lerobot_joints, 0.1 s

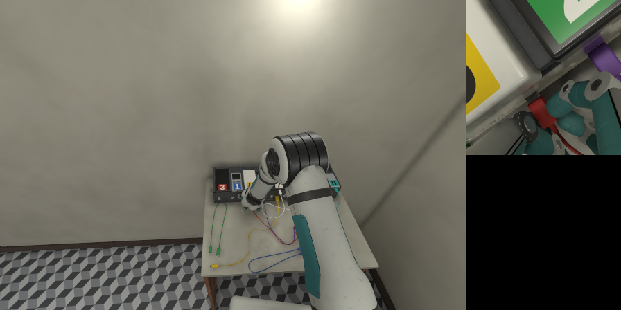R joints -19 53 106 39 -9 154, 640 180 34, 47 6 -88, -87 -8 -48, 29, tips 0 28 100, 14 -1 134, 13 16 136, -13 15 136, -14 -1 134. Torso joints 790. Base. Camera 24 198 922, 72 8 -69, 11 -99 0
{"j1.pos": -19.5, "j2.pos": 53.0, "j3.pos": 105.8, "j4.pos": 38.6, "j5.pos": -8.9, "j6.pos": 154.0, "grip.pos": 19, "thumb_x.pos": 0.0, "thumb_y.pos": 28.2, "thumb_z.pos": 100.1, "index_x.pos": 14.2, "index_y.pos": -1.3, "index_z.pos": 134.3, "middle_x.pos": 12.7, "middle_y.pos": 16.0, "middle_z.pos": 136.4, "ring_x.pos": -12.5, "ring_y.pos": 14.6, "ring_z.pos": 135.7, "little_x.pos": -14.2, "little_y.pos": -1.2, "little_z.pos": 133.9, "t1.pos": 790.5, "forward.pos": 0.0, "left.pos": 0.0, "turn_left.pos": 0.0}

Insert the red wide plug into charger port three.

{"j1.pos": -19.3, "j2.pos": 53.2, "j3.pos": 105.4, "j4.pos": 34.1, "j5.pos": -9.6, "j6.pos": 158.4, "grip.pos": 9, "thumb_x.pos": 0.0, "thumb_y.pos": 28.1, "thumb_z.pos": 99.7, "index_x.pos": 8.9, "index_y.pos": 0.5, "index_z.pos": 131.1, "middle_x.pos": 8.3, "middle_y.pos": 12.0, "middle_z.pos": 133.6, "ring_x.pos": -8.0, "ring_y.pos": 11.3, "ring_z.pos": 132.6, "little_x.pos": -9.9, "little_y.pos": -0.1, "little_z.pos": 131.2, "t1.pos": 790.5, "forward.pos": 0.1, "left.pos": 0.0, "turn_left.pos": 0.0}
